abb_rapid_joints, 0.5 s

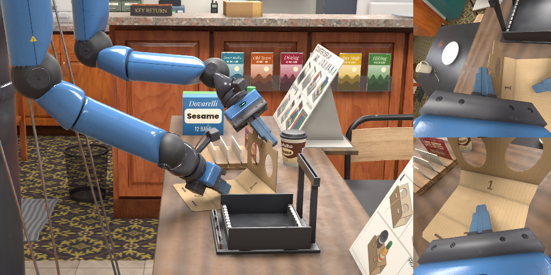R joints -27 -4 67 64 -26 101, 435 60 20, 47 67 -58, 82 -57 1, 0. L joints -6 -6 94 25 -44 96, 542 101 131, 67 -37 -65, -75 -32 -58, 0. Torso joints 845. Base. Camera 600 -1481 543, -13 96 -25, 99 14 1
T_ROB_R: MoveAbsJ [-26.7,-3.5,66.7,63.7,-25.7,100.9], vmax, fine, tool0;
T_ROB_R: g_MoveTo 0.0;
T_ROB_L: MoveAbsJ [-6.0,-5.9,93.9,25.2,-43.7,95.8], vmax, fine, tool0;
T_ROB_L: g_MoveTo 0.0;
Set_torso [845.1];
Set_base [0.0,0.0,0.0];

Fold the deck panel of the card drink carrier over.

T_ROB_R: MoveAbsJ [-26.8,-3.0,65.4,63.1,-25.7,101.3], vmax, fine, tool0;
T_ROB_R: g_MoveTo 0.2;
T_ROB_L: MoveAbsJ [-4.7,-4.4,93.4,26.5,-50.0,105.5], vmax, fine, tool0;
T_ROB_L: g_MoveTo 49.7;
